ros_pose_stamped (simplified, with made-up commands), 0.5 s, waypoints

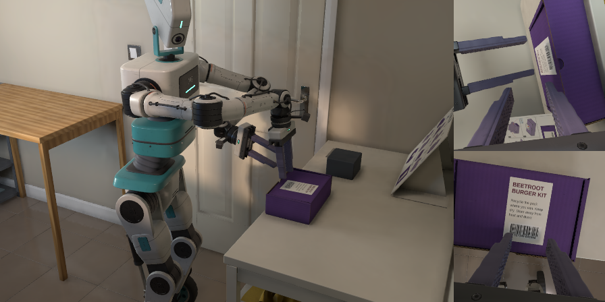R 533 -118 970, 14 -3 -99, -21 -98 0, 53. L 479 -42 984, 89 -41 -21, -17 12 -98, 50. Base. Camera 757 -1651 1694, -25 89 -39, 96 27 0
right_pose: {position: {x: 0.5330, y: -0.1184, z: 0.9699}, orientation: {x: 0.992, y: -0.104, z: 0.071, w: 0.006}}
right_gripper: {position: 0.0531}
left_pose: {position: {x: 0.4789, y: -0.0422, z: 0.9835}, orientation: {x: -0.407, y: 0.661, z: -0.523, w: 0.352}}
left_gripper: {position: 0.0502}
base: {forward: 0.0000, left: 0.0000, turn_left: 0.000}

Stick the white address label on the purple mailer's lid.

right_pose: {position: {x: 0.5143, y: -0.1660, z: 1.0311}, orientation: {x: 0.992, y: -0.101, z: 0.073, w: 0.007}}
right_gripper: {position: 0.0803}
left_pose: {position: {x: 0.4782, y: -0.0429, z: 0.9833}, orientation: {x: -0.407, y: 0.662, z: -0.522, w: 0.352}}
base: {forward: 0.0000, left: -0.0001, turn_left: 0.000}
